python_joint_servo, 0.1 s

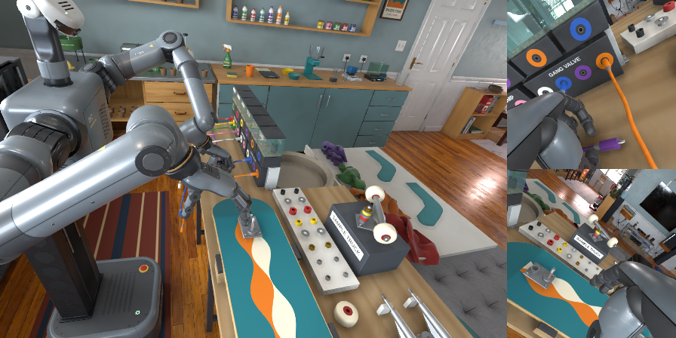R joints -22 85 49 106 -91 82 -172, 444 -421 1175, 0 0 -100, 100 0 0, 96, tips 17 -13 122, 29 106 123, 6 107 125, -18 107 121. L joints 111 44 -111 108 -114 61 -64, 517 24 948, 3 -8 -100, -96 -29 0, 7, tips 17 -30 107, 25 -63 109, 6 -44 75, -13 -40 67. Torso joints 664. Base. Camera 393 -826 1570, 24 79 -56, 97 -21 12
right.servo_j([-0.376, 1.479, 0.862, 1.859, -1.582, 1.434, -3.010])
right.gripper.move(0.096)
right.move_thumb(0.017, -0.013, 0.122)
right.move_index(0.029, 0.106, 0.123)
right.move_middle(0.006, 0.107, 0.125)
right.move_ring(-0.018, 0.107, 0.121)
left.servo_j([1.935, 0.760, -1.944, 1.880, -1.991, 1.062, -1.124])
left.gripper.move(0.007)
left.move_thumb(0.017, -0.030, 0.107)
left.move_index(0.025, -0.063, 0.109)
left.move_middle(0.006, -0.044, 0.075)
left.move_ring(-0.013, -0.040, 0.067)
torso.move(0.664)
base.move(0.000, 0.000, 0.000)

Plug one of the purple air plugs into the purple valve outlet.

right.servo_j([-0.376, 1.479, 0.863, 1.860, -1.582, 1.435, -3.009])
left.servo_j([1.915, 0.737, -1.949, 1.869, -2.014, 1.062, -1.097])
left.move_thumb(0.018, -0.030, 0.107)
left.move_middle(0.006, -0.043, 0.075)
